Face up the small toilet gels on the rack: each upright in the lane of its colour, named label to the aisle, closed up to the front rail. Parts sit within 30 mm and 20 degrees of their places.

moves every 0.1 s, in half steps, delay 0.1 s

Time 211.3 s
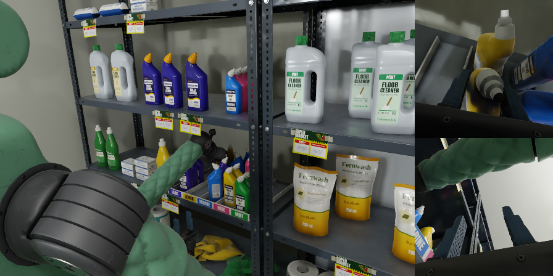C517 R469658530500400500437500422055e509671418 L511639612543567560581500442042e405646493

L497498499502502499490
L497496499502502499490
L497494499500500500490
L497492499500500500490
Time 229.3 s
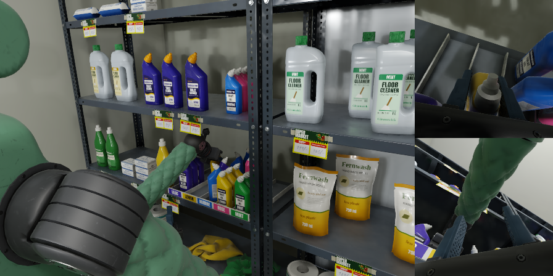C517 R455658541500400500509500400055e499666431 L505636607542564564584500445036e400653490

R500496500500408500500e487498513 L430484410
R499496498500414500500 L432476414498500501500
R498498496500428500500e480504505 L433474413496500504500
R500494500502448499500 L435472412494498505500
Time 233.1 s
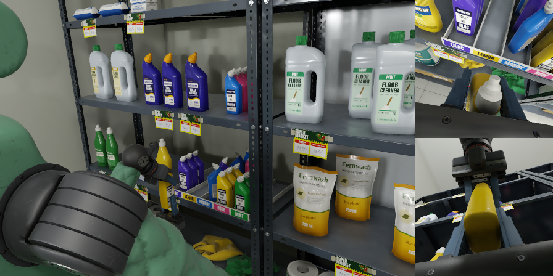C517 R456641541500400500579500439036e507665429 L458631545539570560584500446050e371684458

hold
hold
R499496498502504499500
R499496498502522499500 L501496497504502498500
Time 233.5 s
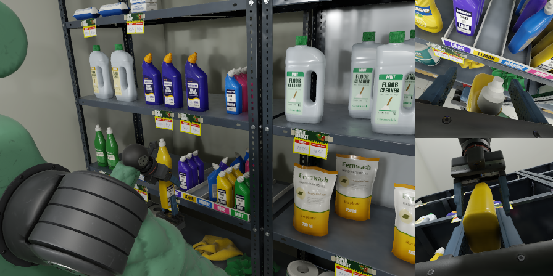C517 R456641540501400500579500439036e506665429 L458631545539570560584500446078e371684459

R499496498500546500500 L501496497507506496500
R498496496498574501500 L503494496512510492500
R498496496498596501500 L503490496514512488500
R499496498500604500500 L502490495513510491500
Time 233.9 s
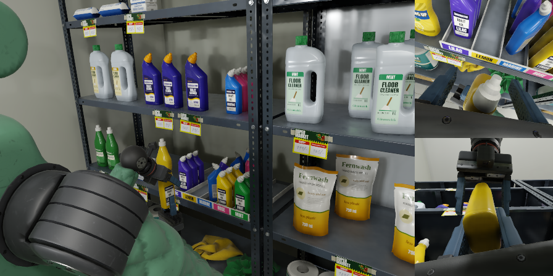C517 R456641540500400500555500417036e503668427 L458630545543566561582500442078e368685457

R499496498500606500500e454526490 L502494495510508493500
R499496498500606500500
R499496498500604500500 L502496499504502498500
R499496498500586500500
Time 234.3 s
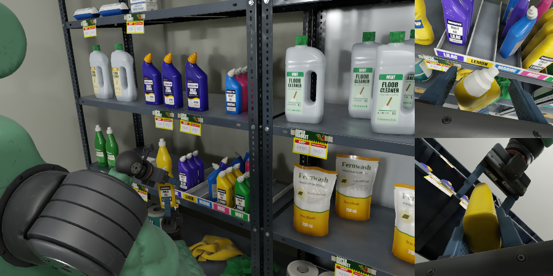C517 R456641540500400499481501402036e494674422 L459630544550560563578500438078e363687455

R501496497500560500500 L499498498500500500500
R501496497501532502500
hold
hold
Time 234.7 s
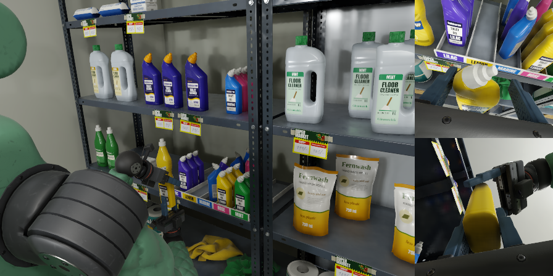C517 R456641541500400500439501421036e487678419 L459629544551559563578500438078e363687455

L501496497500500500460
L501496497500500500460
L499496498500500500460
R499494498 L499496498500500500460
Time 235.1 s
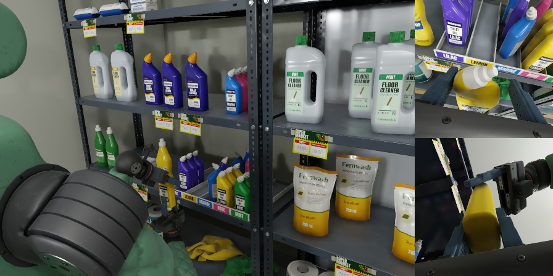C517 R456641540500400499437500422036e487678419 L459629544551559563578500438066e363687455

L499496498500500500490
L501498497500500500490
R501496497500500500519 L500498496500500500490
hold
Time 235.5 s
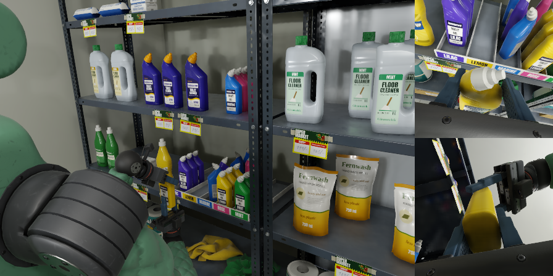C517 R456641540500400499437500422036e486678419 L459629545550559563578500438055e363687455

R499494498
R499496498
R499502498
R501528497
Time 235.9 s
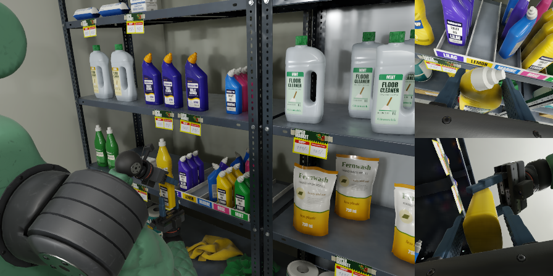C517 R455641541500400499437500422055e486678419 L459629544551559563578500438054e363687455

R501556497
R499576498
R499574498
R501544497
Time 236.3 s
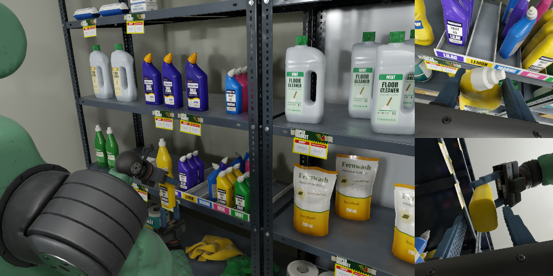C517 R455654541500400499437500422055e483678421 L459629544550559563578500438054e363687455

R500512496500500500500
hold
R501496497 L501496497
L503496501
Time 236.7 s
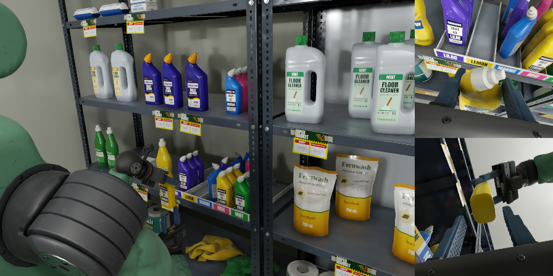C517 R455657540500400500437500422055e481678421 L459629544551559563578500438054e363687455

L510494511
L518492522503500501500
L531490538
L541490551
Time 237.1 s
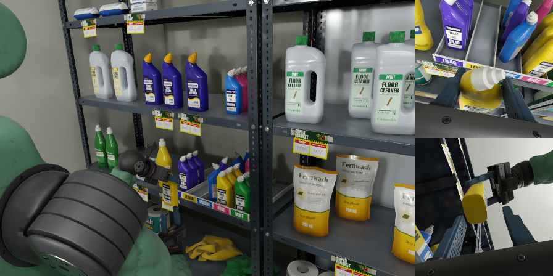C517 R455657541500400500437500422055e481678422 L461629548550559563578501438054e365686457

L553488565
L559490571
L561494577
L563498580
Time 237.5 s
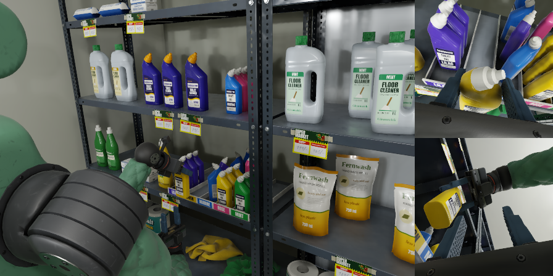C517 R456658541500400500437500422055e481678422 L473628563550559563578501438054e373680466

L563502580
L565508579
L561514577
L558518574
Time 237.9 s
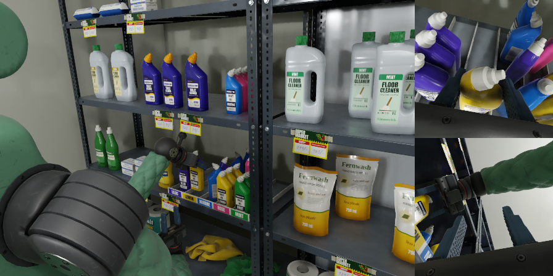C517 R456657541500400500437500422055e481678421 L487630581550559563578501438054e382672476

L550518564
L545518553
L533514539
L523512527
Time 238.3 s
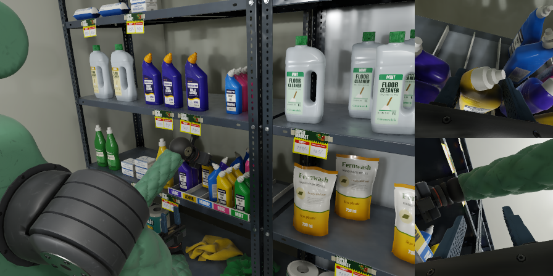C517 R456658541500400500437500422055e482678421 L498635595550559563578501438054e390664483

L509508513
L502504504500500500515
L499500498
hold
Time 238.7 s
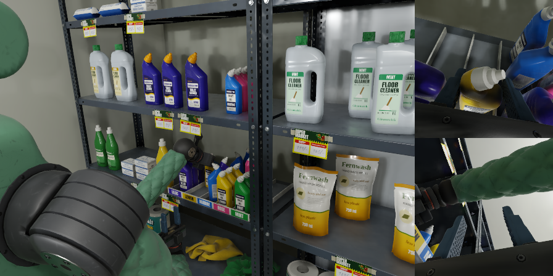C517 R456657540500400500437500422055e482678421 L500637598550559563578500438060e392662484

hold
hold
hold
L487488484
L475480468
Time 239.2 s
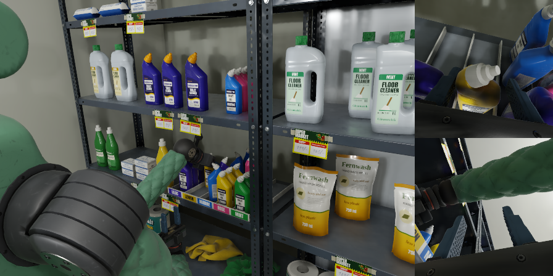C517 R456657541500400500437500422055e482678421 L500637597550559563578501438069e392662484

L461474450498500501500
L454472440496500502500
L454470427496500502500
L459474415496500502500
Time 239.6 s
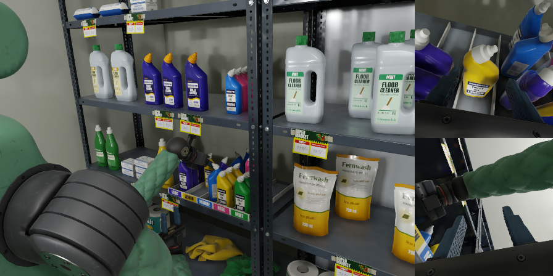C517 R456657540500400500437500422055e482678421 L493633588550560563578500438069e387667481

L474482405496502502500
L488492401496502504500
L505502394496500504500
L518508394
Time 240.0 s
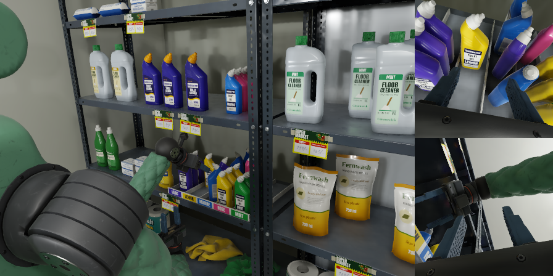C517 R455657541500400500437500422055e482678421 L486629569549562561578500437069e384674472

L531516392497500504500
L537520401496500504500
L540520410495500503500
L538518420496500502500
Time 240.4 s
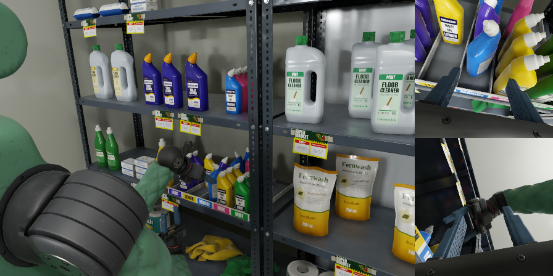C517 R456657540500400500437500422055e481678422 L492632547548565560578500437069e387679461

L532512439
L523510457498500501500
L513504478
hold
